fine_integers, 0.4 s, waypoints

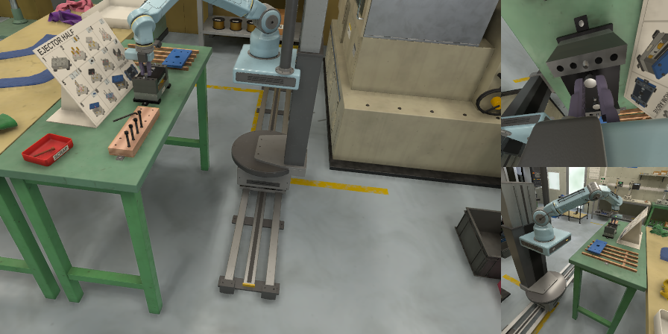R 472 515 936, 0 0 -100, 100 1 0, 16. Base. Camera -108 1834 1597, 9 -77 -63, -99 -15 4
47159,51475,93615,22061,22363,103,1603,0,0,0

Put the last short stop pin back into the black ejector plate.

47248,51515,92846,22000,22324,199,25,-5,74,0
